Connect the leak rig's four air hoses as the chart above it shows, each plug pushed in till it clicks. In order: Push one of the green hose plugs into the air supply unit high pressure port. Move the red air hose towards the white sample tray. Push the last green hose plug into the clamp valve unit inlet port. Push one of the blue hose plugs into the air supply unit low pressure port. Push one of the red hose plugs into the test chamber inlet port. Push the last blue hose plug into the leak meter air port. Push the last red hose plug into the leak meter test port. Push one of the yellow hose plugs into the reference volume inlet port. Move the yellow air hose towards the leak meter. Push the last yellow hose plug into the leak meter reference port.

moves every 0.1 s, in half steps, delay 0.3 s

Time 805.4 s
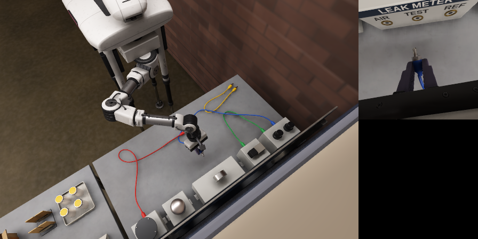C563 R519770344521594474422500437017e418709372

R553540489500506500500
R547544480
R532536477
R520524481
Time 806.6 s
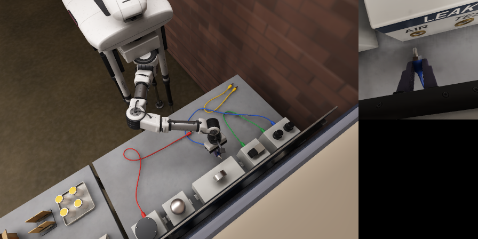C563 R539784343519594472418500443017e438717367

hold
hold
hold
hold
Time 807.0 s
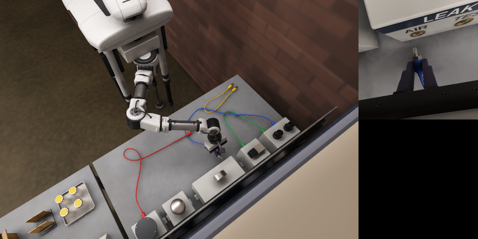C563 R539783343519594472417500444017e438717367

hold
R500500491
R499500482502500501500e500500500
R501500474e504498500
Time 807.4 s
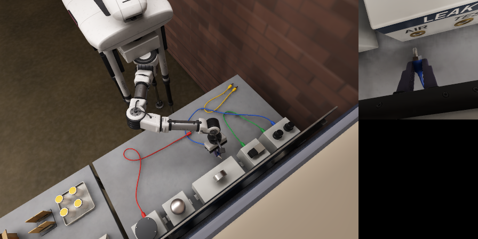C563 R539783343519594472417500444017e438717367

R504500473502498501500
R507500475
R509502480
R510500483
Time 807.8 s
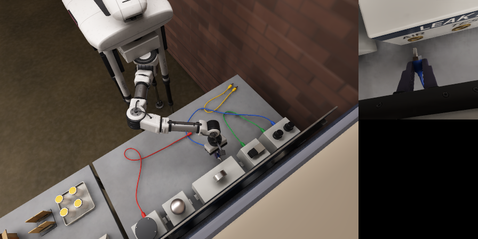C563 R539783340519594473417500444017e439717367

R508500486
R507502490
hold
hold
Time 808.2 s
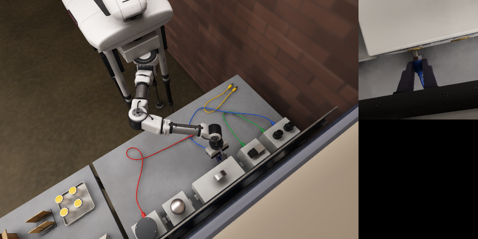C563 R540783336519595473418500443017e441718366

hold
hold
hold
R506502492
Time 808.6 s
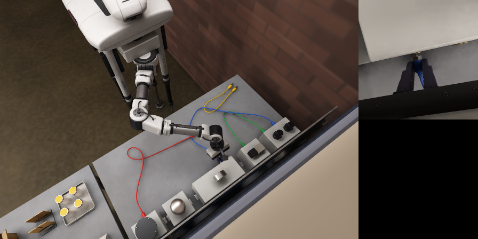C563 R541783335519595473418500443017e441718366

R510502487
R512502483
R514502480
R514502480
